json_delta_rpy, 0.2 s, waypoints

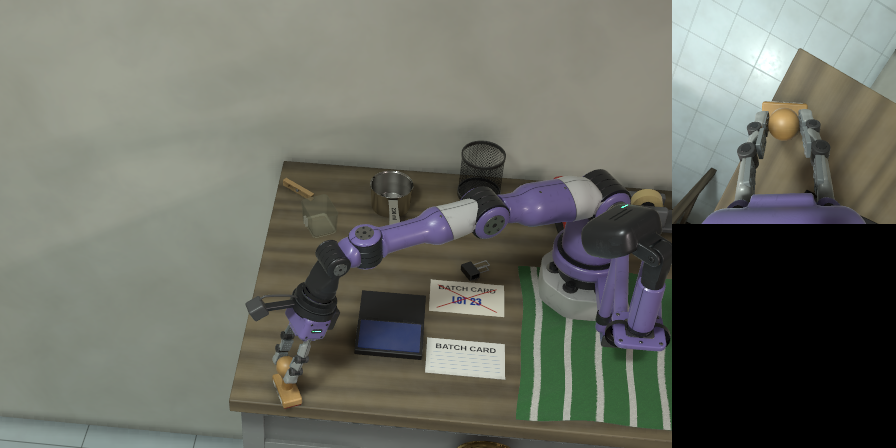R 471 287 66, 31 18 -93, 52 -86 1, 30. Camera 295 1417 1358, 7 -75 -66, -99 -11 1

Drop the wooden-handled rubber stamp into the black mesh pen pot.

{"arm": {"position": {"x": -0.4, "y": -0.3, "z": 3.0}, "rotation": {"roll": 0.0, "pitch": 0.1, "yaw": 0.0}, "grip": 0.32}}
